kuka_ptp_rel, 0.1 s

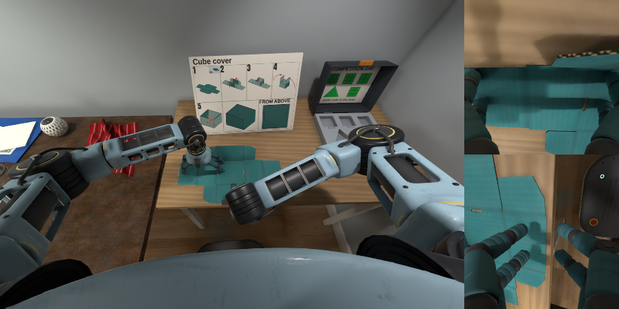R joints 66 25 -107 132 -141 92 113, 286 -40 35, 30 -1 -95, -95 4 -30, 33, tips 19 -23 131, 19 26 132, -19 25 132, -19 -23 131. L joints 60 31 -84 97 -118 84 -25, 436 89 8, 1 1 -100, -2 -100 -1, 112, tips 19 77 124, 19 -75 125, -19 -75 125, -19 78 124. Torso joints 671. Base. Head -4 58. Camera 122 -5 596, 53 -4 -85, -7 -100 0

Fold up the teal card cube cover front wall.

R: PTP_REL {A1 -0.37, A2 -0.63, A3 -0.77, A4 0.35, A5 -1.33, A6 0.87, A7 1.04}
R: GRIP(36.3)
R: SET_thumb({thumb_x 0.0, thumb_y -1.1, thumb_z 0.0})
R: SET_index({index_x 0.0, index_y 2.4, index_z -1.0})
R: SET_middle({middle_x 0.0, middle_y 1.9, middle_z -0.3})
R: SET_ring({ring_x 0.0, ring_y -2.1, ring_z 0.0})
L: PTP_REL {A1 -0.23, A2 0.32, A3 -0.18, A4 1.12, A5 -0.29, A6 0.15, A7 0.82}
L: SET_ring({ring_x 0.0, ring_y 1.7, ring_z 0.1})
